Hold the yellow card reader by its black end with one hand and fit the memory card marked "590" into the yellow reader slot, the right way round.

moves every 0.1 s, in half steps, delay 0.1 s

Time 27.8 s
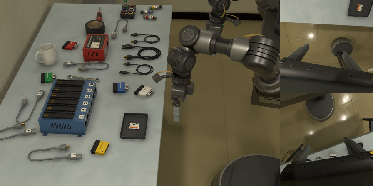C538 R575772679500600500473500404110e604692739 L530772575500600500527500596110e591701554

hold
R500496500 L500496500
R500484500e500484500 L500484500e500484500
R500468500e498468500 L500468500e500468500
R502454502e502456500 L502452502e500454502
R502446502e508452499 L502444502e503450506
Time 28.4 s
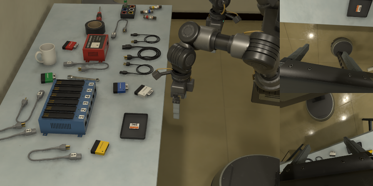C538 R575766679500600500473500404110e604686739 L530766575500600500527500596110e591695555

R500450500e506454499 L500448500e501454504
R500456500e500458500 L500458500e500458500
R500458500e498458500 L500460500e500458500
R500458500e498458500 L500460500e500458498
R500460500e498458500 L500460500e498460498
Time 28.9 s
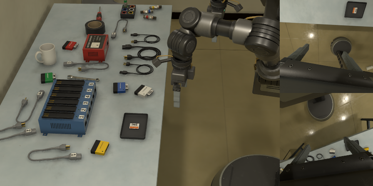C538 R575754679500600500473500404110e605674739 L530754575500600500527500596110e591683555

R500456500e500456500 L502456500e500456500
R500458500e500458500 L500456500e500458500
R500466500e496460501 L500464500e499462496
R500480500e492472501 L500480500e497474492
hold
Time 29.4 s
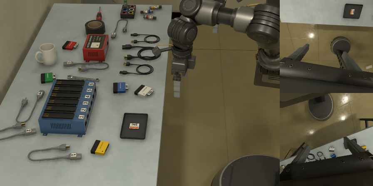C538 R575745679500600500473500404110e604665739 L531745575500600500527500596110e591675555

hold
hold
R502498502
hold
B502500502
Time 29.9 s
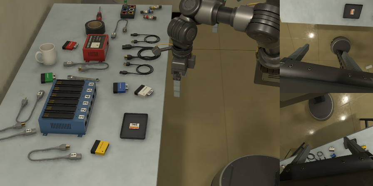C538 R575745679500600500473500404110e604664739 L531745575500600500527500596110e591673554

B509500510
B520500521
R494502499 B531501532
L492504499 B540502543
B548502551
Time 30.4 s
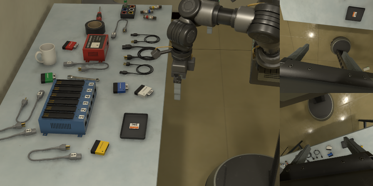C538 R566744676500600500480500402110e592664738 L529744569500600500520500598110e590673553

B556503558
L500500498 B562504564
R496500498 B565504568
B569504570
B569505572
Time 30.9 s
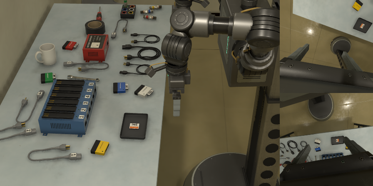C538 R535744661500600500503500400110e549664728 L524744548500600500497500600110e588673546

B568505571
B567504569
B561504562
B556503559
B548503549
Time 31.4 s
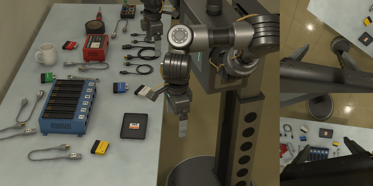C538 R504745633500600500530500405110e495664699 L524745521500600500470500595110e586673537

B539502540
B529502530
L505496505 B520501520
B509501509
R503498506 L499496506
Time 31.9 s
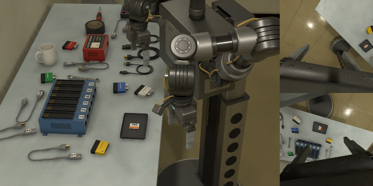C538 R494745621500600500539500408110e479664686 L526745512500600500460500592110e586673534

hold
L502498502
hold
hold
hold
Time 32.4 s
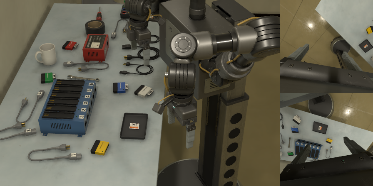C538 R495745622500600500539500408110e479664686 L526745512500600500460500592110e585673534

hold
hold
R496504501500508502500 B500500500
R488512497500518502500
R478524495500532504500
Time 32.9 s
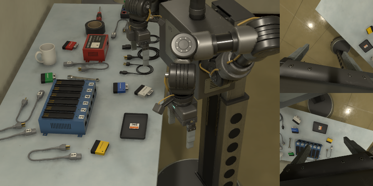C538 R494746622499600500534500406110e479664686 L526745512500600500460500592110e586673534

R470532494497544506500
R467536494497554508500
R464536496499556508500
R464538496501556508500
R465538494501556508500
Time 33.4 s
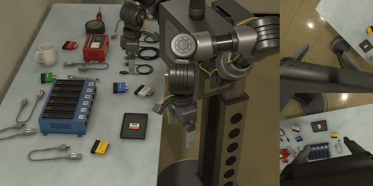C538 R485755620493600501487500401110e474670680 L526745512500600500460500592110e586673534

R467538494501556508500
R466538496503556508500
R464538498503558506500
R466538496503556506500
R464540498505556507500
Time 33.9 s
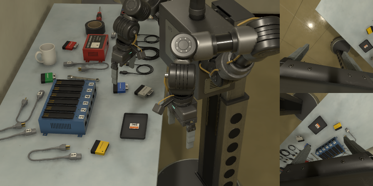C538 R477764619489599508444501417110e471675674 L526745512500600500460500592110e586673534

R466538496505556507500
R468538496505556507500
R468538498505556505500e499524472
R468538498506556503500e503520472
R468536496508556503500
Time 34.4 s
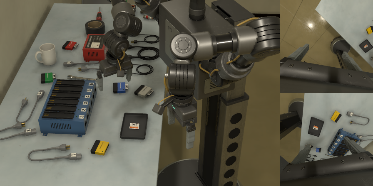C538 R467775618492598520408501461110e468684664 L526745512500600500460500592110e586673534

R470536496508556503500
R470538496508556503500
R468540496508556501500e485542476
R470538496508556501500e491536479
R472536497506556501500e486538480
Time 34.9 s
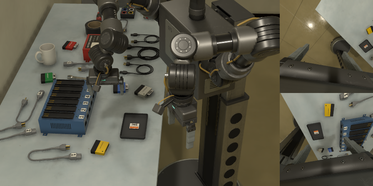C538 R459785617504596529401500513110e465695657 L526745512500600500460500592110e586673534

R472538495506556499500
R470540494506556497500
R470540494506556497500
R471540492506556497500e481548490
R471542492507556495500e481548492
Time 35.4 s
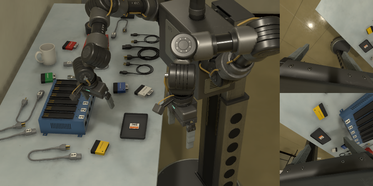C538 R452796615521594528420500560110e459708653 L526745512500600500460500592110e586673534

R473544493505556495500e472556499
R471546490505556495500e469558506
R469550490505556495500e471556508
R469550490503556494500
R471552488503556494500
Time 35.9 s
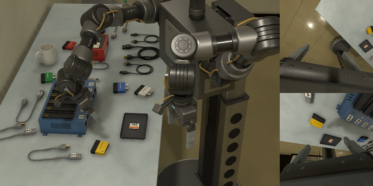C538 R444808612539591516461500592110e452723654 L526745512500600500460500592110e586673534

R469556488501556492500
R469560488501556492500
R467562488501556494500e466562530
R471558488499550494500
R475550491499544494500
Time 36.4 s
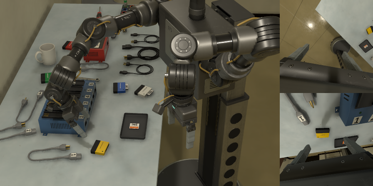C538 R436824609548588496510500600110e444741660 L526745512500600500460500592110e586673534

R481536492499532496500
R489520495498520500500
R494508497
R498502500500502500500
hold
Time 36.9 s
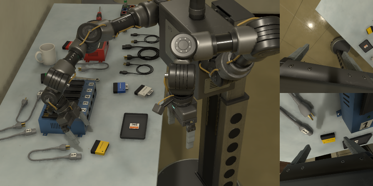C538 R433829608548587487526500596110e442747663 L526745512500600500460500592110e586673534

hold
hold
L500500500
L504504500502502502500
L506510499503506504500
L510514497507510507500
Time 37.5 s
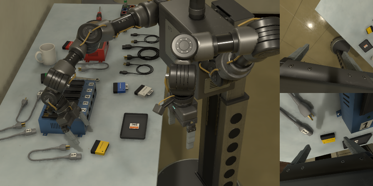C538 R433829608548587487526500596110e442747663 L526746512498600501462498592110e587674533

L512520498509512509500e530520488
L514526498511516511500e536526486
L514532500512518514500e541534481
L514538504514522516500e546544473
L511542505516526520500e548552470
